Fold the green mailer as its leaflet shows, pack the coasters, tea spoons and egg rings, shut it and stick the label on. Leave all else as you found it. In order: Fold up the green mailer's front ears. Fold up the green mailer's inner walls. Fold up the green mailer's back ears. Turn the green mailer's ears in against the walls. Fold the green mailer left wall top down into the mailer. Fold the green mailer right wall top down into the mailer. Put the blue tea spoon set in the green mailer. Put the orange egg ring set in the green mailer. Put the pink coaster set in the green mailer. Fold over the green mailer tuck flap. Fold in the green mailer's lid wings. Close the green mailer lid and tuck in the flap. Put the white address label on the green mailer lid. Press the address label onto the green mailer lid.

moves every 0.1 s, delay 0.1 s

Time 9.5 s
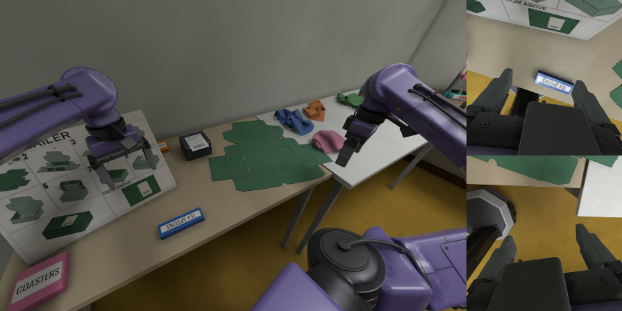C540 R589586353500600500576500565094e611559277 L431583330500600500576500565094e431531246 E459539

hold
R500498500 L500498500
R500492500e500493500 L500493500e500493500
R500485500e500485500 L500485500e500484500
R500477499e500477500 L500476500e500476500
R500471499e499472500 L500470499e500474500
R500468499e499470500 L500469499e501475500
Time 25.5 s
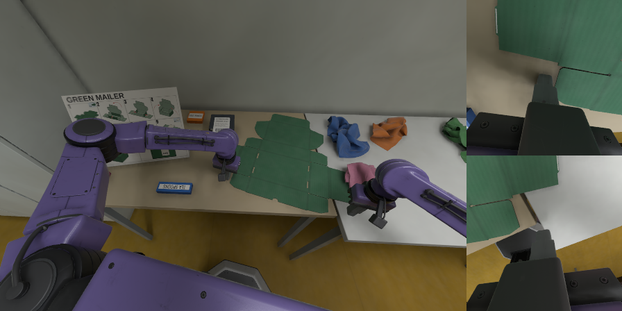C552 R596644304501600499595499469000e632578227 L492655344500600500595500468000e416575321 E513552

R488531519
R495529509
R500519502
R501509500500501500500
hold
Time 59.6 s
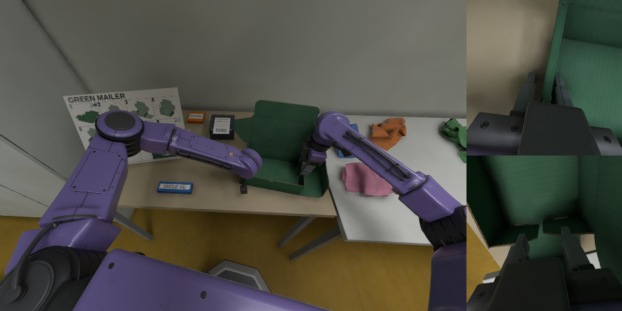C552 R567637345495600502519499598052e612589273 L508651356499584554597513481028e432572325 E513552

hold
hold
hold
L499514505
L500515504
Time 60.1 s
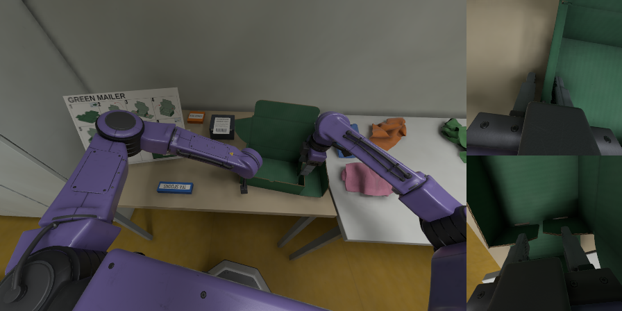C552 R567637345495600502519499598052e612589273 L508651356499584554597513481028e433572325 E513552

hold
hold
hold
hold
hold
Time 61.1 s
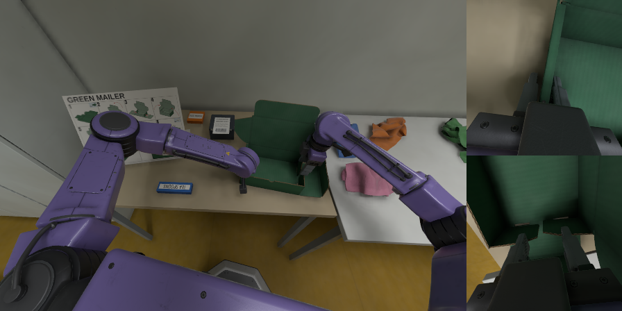C552 R567637344495600501519500598054e612588271 L509651355508585551598504479016e427573324 E513552

R506472497498525503526e507484496 Le495504499
R506480497497533504500
R507488499496536504500 L499506502503500500496
R505495499496536504500 L499506502502500500505
R505497500496536504500e505493495
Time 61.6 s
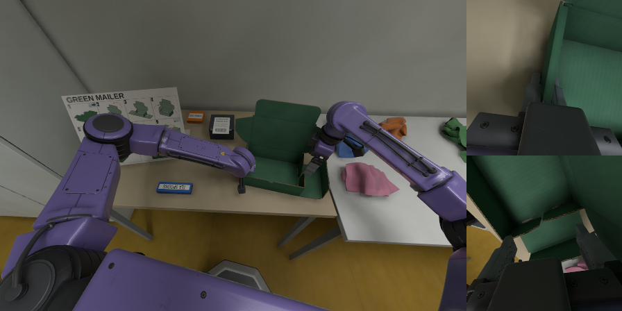C552 R570627342490600500558505581094e615581269 L510650355512585552598499478014e425573323 E513552

R505497500497536504500e506496493
R505497500497536504500e506495493
R505498500497536504500e507495491
R505499499496535504500e506496492
R507499499497530502500
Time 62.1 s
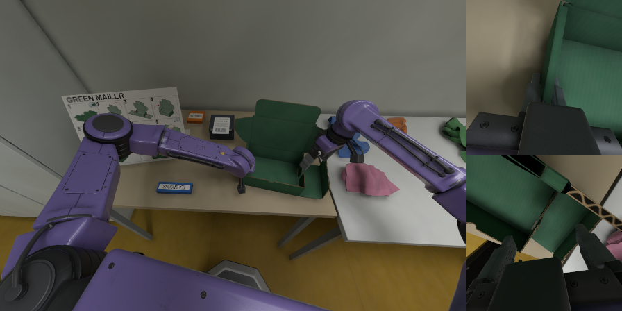C552 R572626342485599503590513541094e618579266 L510650355512585551598499478014e425573323 E513552

R509502498497525500500
R514504498496525498500
R518508497495528498500
R514520498495525498500e503503495
R506534499496519498500e500512499
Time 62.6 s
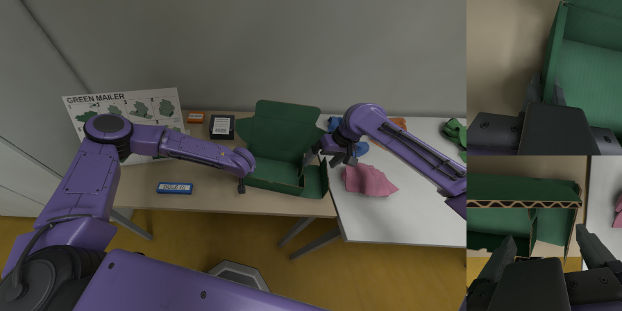C552 R577627341486599504599514495094e620577263 L510651355512585551598499478014e425573323 E513552

R495542502498510498500e495518506
R488541504499504497500
R490538503499500496500
R498533501499500494500
R505527499
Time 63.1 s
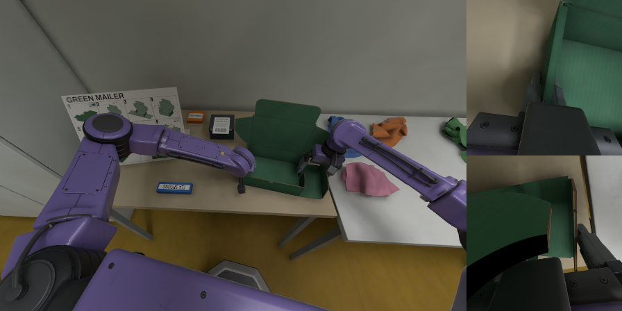C552 R576643341491600502597509478094e618582265 L510650355512585551598499478014e425573323 E513552

R507523499
R505517499500500502500
R502512500501500503500
R500506501501500503500
hold
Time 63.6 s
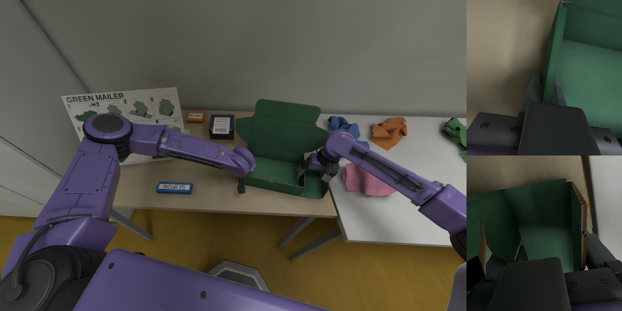C552 R578653340493600502597508478094e618585265 L510650355512585551598499478014e425573323 E513552

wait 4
R499501500
hold
hold
hold
R497497500501500506500e503506494
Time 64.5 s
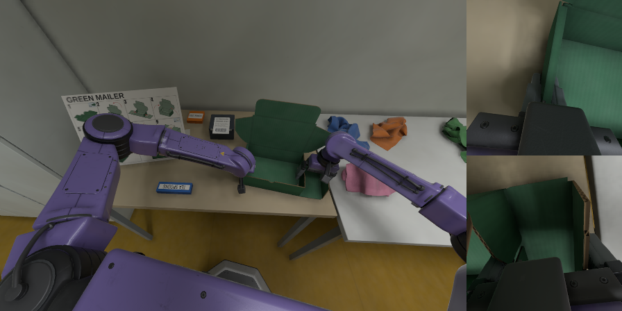C552 R577653340492600502597508478094e618585265 L510650355512585551598499478014e425573323 E513552

R493493500502500511500
R493485500503500514500
R492478501503500514500
R488473503503500514500
R485472504503501514500
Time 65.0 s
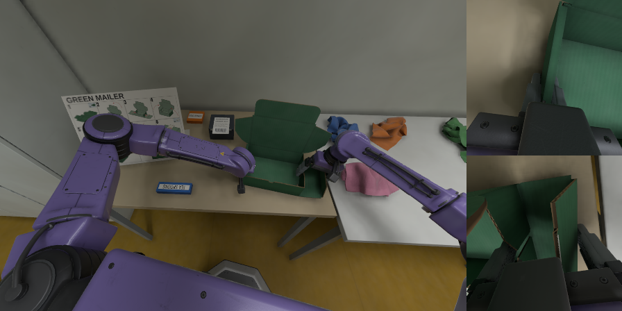C552 R575647340475597506594525478094e620586261 L510651355512585551598499478014e425573323 E513552

R480472505506502514500
R476474505510503513500e507502487 L499506502502500500500
R474478506513504511500
R474482506514505509500
R475486506514507507500
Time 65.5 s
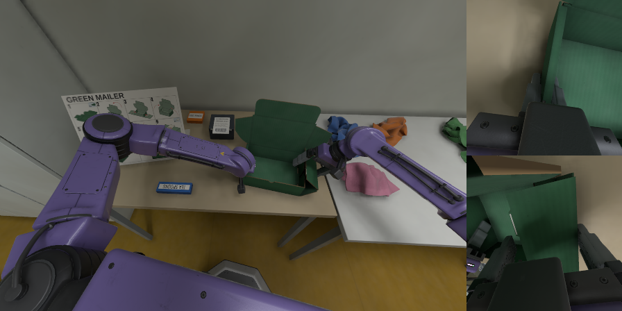C552 R565634343458588523586547480094e624585254 L510650355512585552597499478014e425573323 E513552

R478489506515508506470
R491498503514508502500
R503507499513508498500
R502517498510507491500
R500523499507506485493e498507501
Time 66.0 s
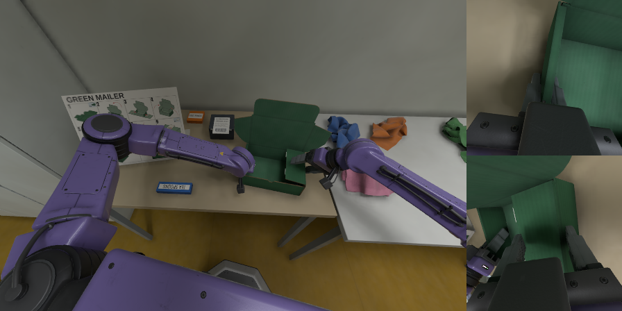C552 R562634343463580546584550480064e627585247 L509650355512585552597500477014e425573323 E513552

R499524500505504481500
R498524501503503482492
R499519502502502484500
R498517502501502487500
R499514502501501489500
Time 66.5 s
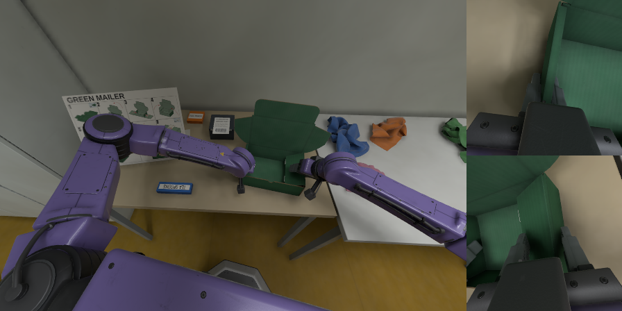C552 R562641343489584553594525478051e625588252 L509651355512585552598500478014e425573323 E513552

R500514501501501490490
R503515500501500487490
R504517500500500485490
R510516503499500486490e493507510
R514512505498500489466
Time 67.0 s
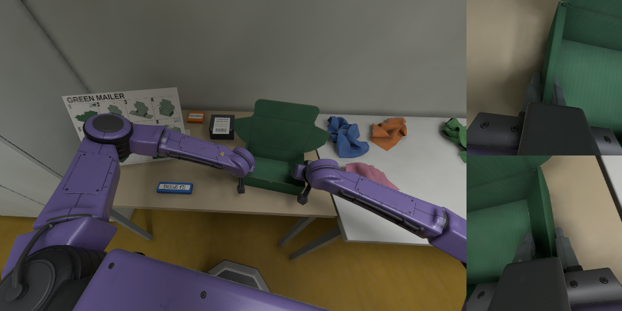C552 R564646342507584554597507478033e622589256 L509651355512585552598500478014e425573323 E513552

R520508504496501486500
R519506502495501483505
R516506501496501485507
R512508502
R509512502
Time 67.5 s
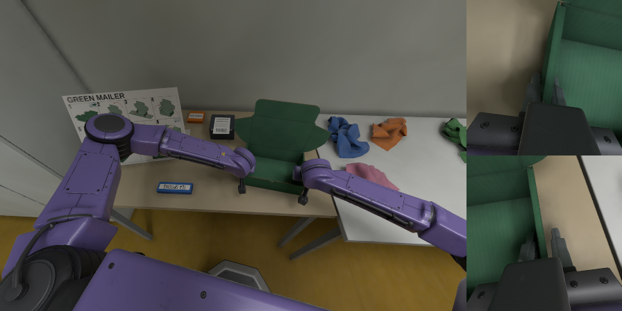C552 R569647343522583551597488478023e621589260 L510651355512585552598500479014e426573323 E513552

R508517502
R507518501
R506516501
R505518501
R505519501
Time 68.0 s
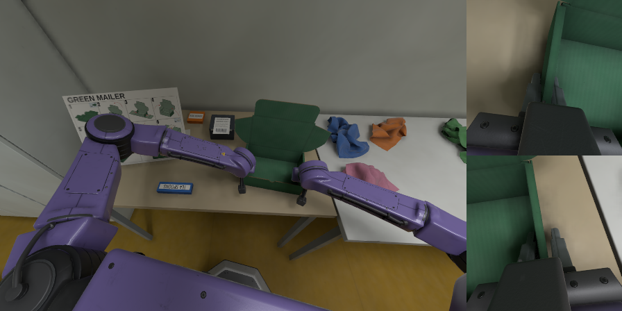C552 R569650343523583551597487478023e620590262 L510651355512585552598500479014e426573324 E513552

hold
R505516502500500498506e498510499
R504516503e497511500
R502515503e497509501
R502515504
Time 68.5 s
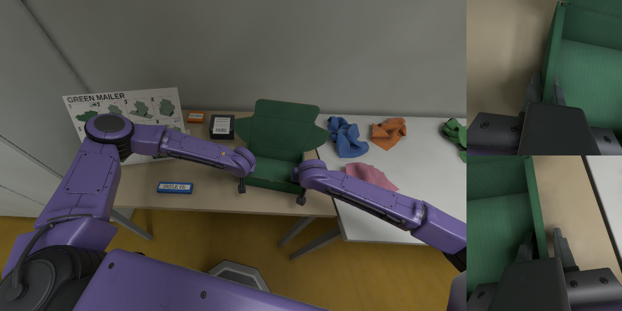C552 R569651343523584548597486478028e619591262 L510651356512585552598500479014e426573324 E513552

hold
hold
hold
hold
R499508504504500506516 L499504503502500500530
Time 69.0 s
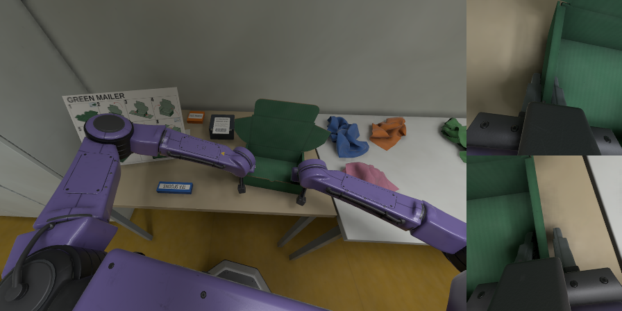C552 R569651343522585549597487479028e619591263 L510650356512585552598500479014e426573324 E513552

R496502505506499512500 L499502503502499500500
R496499505506499511500 L499500503
R500496504504500505500 L499497502
R501487501498500503500 L499486500500505502500
R501474498493499505500 L499472498497511504500
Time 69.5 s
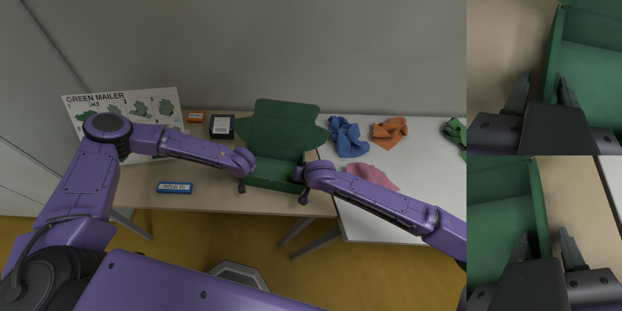C552 R567649343510585551598501480044e621589257 L509648354512584552598500478044e425572322 E513552

R500458495488498508500e504480500 L498455495495518507500e485476495
R499449490485498510500e504477500 L496448492494523508522e480475492
R501453477481497512500e507478493 L483455489493526509500e470481488
R503465462480497513500e510481483 L468470486492527510500e461490484
R505479449479497514500e513487474 L453486483492527510500
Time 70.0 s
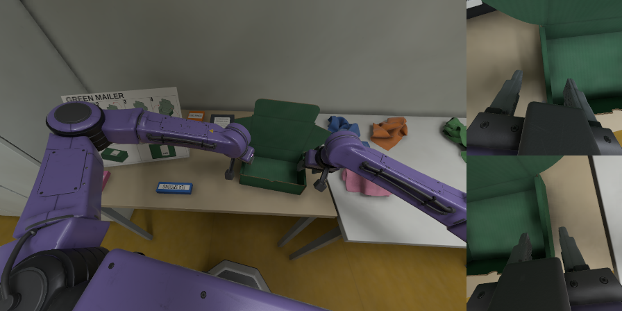C552 R567631337495594533598511482044e623582256 L506630351517590541586507449066e417563320 E513552

R505489443480497513500e514492468 L444495481492527510500
R505494447483498511500e512494469 L440500481492527510500
R504497456486498509500e509495474 L439502481492527511500
R503499473491499505500e505498484 L439503481492527511500
L440503481492527511500
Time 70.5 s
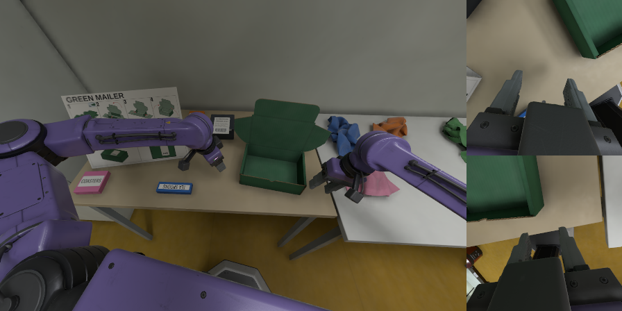C552 R569626315477597508595524481044e629577243 L480628343516596523555511417066e394565308 E513552

L439502480491527510500
L439502480491527511500
R500501500499500500500 L439502480492527511500
L441506480492526510500
L451520484493521508500
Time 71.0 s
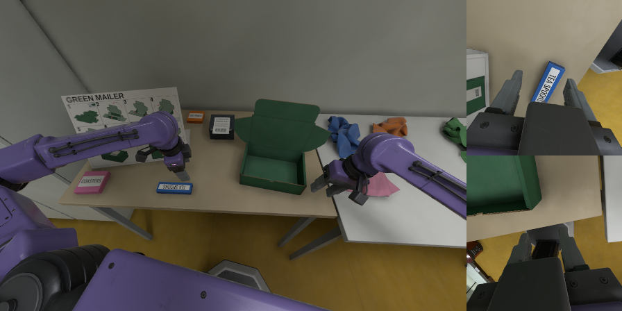C552 R569626313477597505595524480044e629577241 L453629334507600506513505401066e378569290 E513552

L465536489495514506500
L481544494497508504500
R501501500 L492540497
L498526499
hold
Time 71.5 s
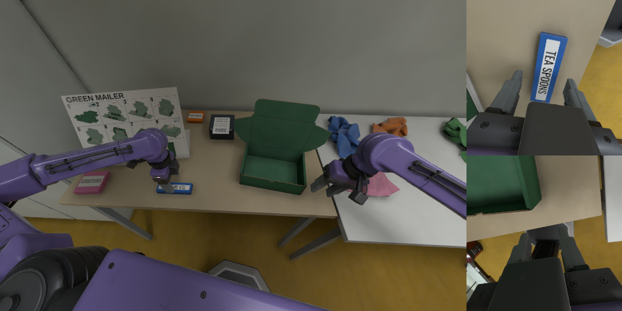C552 R569626313477597505595524480044e629577241 L441645330501600500495500400066e374574282 E513552

hold
hold
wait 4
R500500499 L499499499
hold
hold
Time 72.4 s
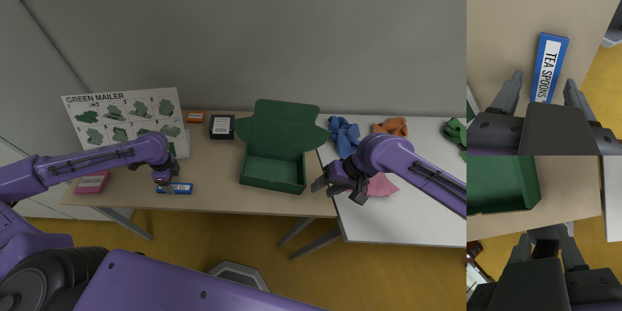C552 R569626313477597505595524480044e629577241 L441645330501600500495500400066e374574283 E513552

hold
L500511499500500501500
L500520498
L500523498
L500516499
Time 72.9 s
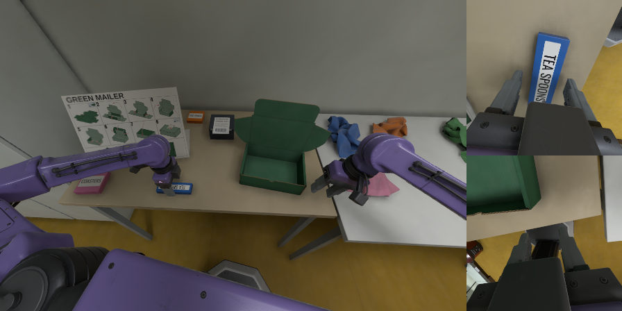C552 R569626313477597505595524480044e629577241 L441651330500600500496500400066e374575284 E513552

L500510499
L500505500501500500473
hold
L500501500
L500501500
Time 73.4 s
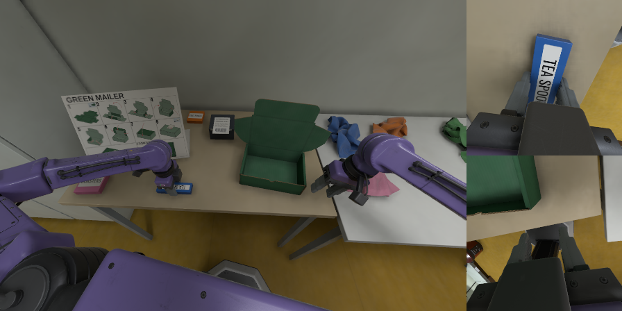C552 R569626313477597505595524480044e629577241 L441653330500600500495500400041e374575284 E513552

hold
L500501500500500500496
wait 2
L500487500500495500500
L501471500500489500500
R500499500 L503452501500482500500
L508444502500478500500
L523447506500474500500e509488518
L538457511500472500500
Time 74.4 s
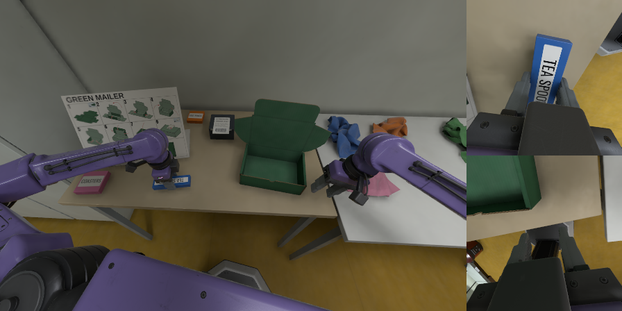C552 R569626313477597505595524480044e630577241 L442639330500600501515501401041e374573282 E513552

L553473515499472500500
L560484518500473500500
L563493518500474499500
L563497518501475499500e550484544
L563499517501476499500e553487539
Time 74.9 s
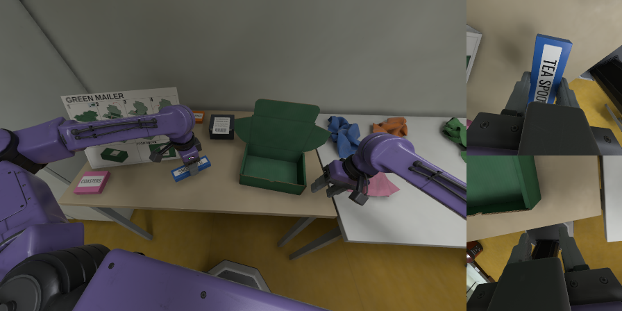C552 R569626313477597505595524480044e629577241 L464627336499600500555500417041e389563302 E513552

L564500518501476499500e557489535
L564499519501476499500e560488529
L564500519501476499500e562490524
L564499518501476499500e562492518
L563499518501476499500e564496514
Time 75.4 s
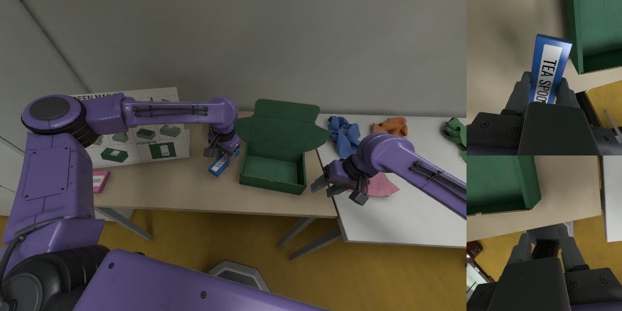C552 R569626313477597505595524480044e629577241 L493626345499600500583501444041e416557318 E513552

L563501518501476499500e565500509
L559507518501478499500e563505505
L544525514501484499500e548515503
L526544509501491499500e530525503
L509556505501496499500e514528503
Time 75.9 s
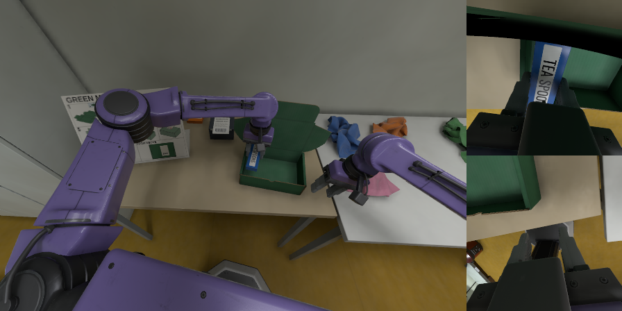C552 R569626313476597505595524480044e629577241 L522631353499600500597501477041e447561322 E513552

L502554504e509529503
L499545505
L500533506
L500519506
hold
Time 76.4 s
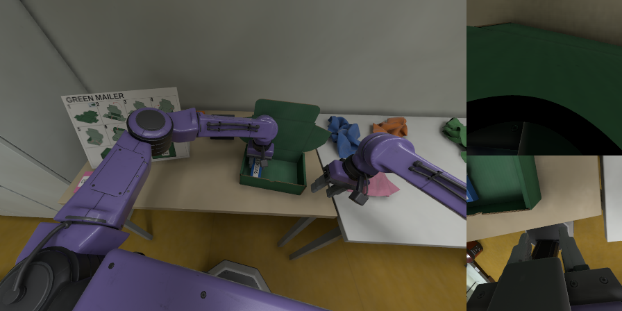C552 R569626313477597505595524480044e629577241 L524651354499600500598501480041e451570323 E513552

hold
hold
hold
L499501500500500500515
hold
hold
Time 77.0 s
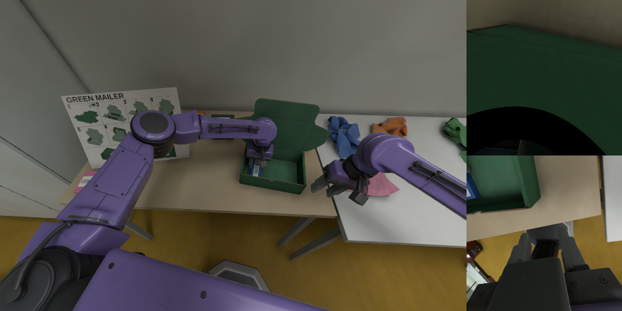C552 R569626313476597505595524480044e629577241 L524653355500600500598500480046e451571323 E513552

hold
L500492500
L500479499
L499462499e492479499
L499448498e491474498
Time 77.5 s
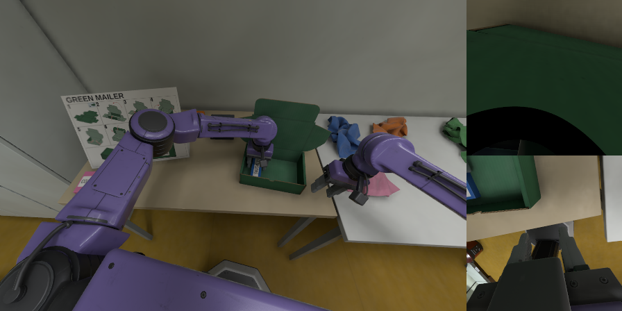C552 R569626313476597505595524480044e629577241 L524650355500600500598500480056e451569323 E513552

L490445497500505501538e484473498
L475452496499512501500e471476498
L458467496498520502500e459485499
L446482497497525503500e450493497
L441492497497529503500e449500496
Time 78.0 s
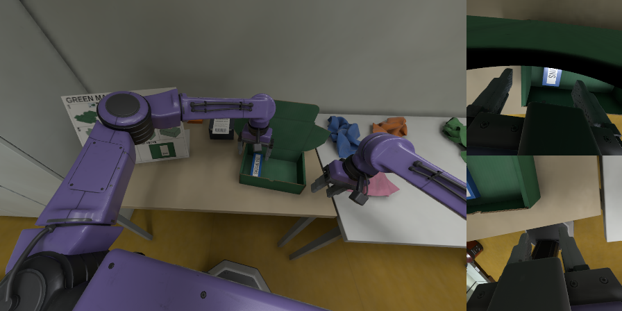C552 R569626313476597505595524480044e629577241 L513628354498600500593501464094e435558322 E513552

L440496497497530503500e449503493
L441497497498530503500e450504490
L441497496498530504500e453507488
L441497496497530504500
L441497496497530504500
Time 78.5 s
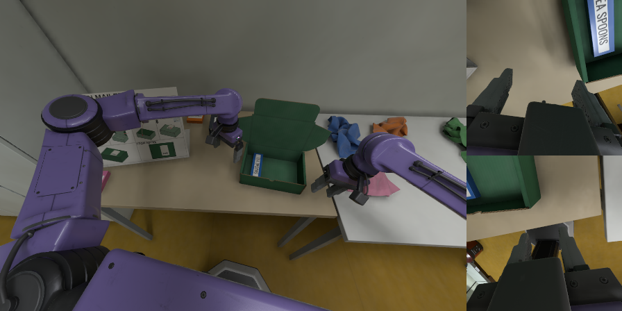C552 R569626313476597505595524480044e629577241 L487625352494600499566503425094e412560317 E513552

L441497497497530503500
L441497497498530503500e458510477
L440497496497530504500e458514474
L439498496497530504500
L443498497497528504500
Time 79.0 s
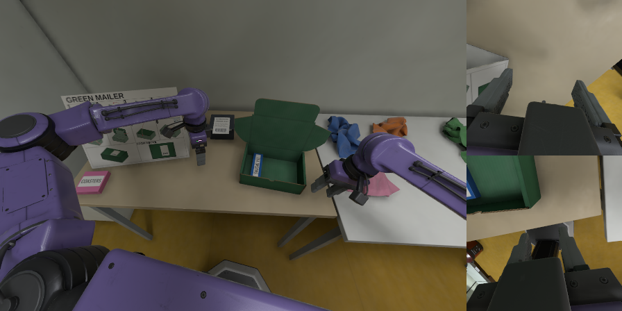C552 R569626313476597505595524480044e629577241 L463624351489599499529502404094e396564309 E513552

L451498497498524503500
L465498498499517502500
L481499499
L494500500499503501500
hold
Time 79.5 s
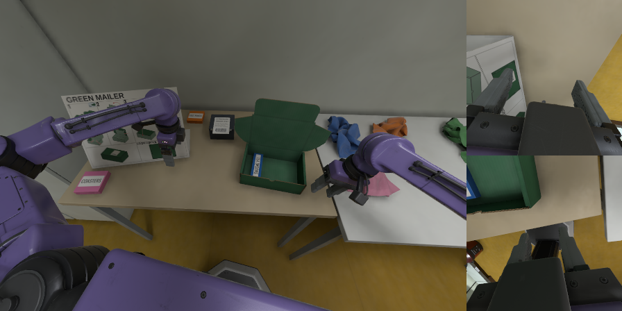C552 R569626313476597505595524480044e630577241 L443623350486599501496501400094e384567298 E513552

hold
hold
L499500499 B504500496
B516500483
B532499465
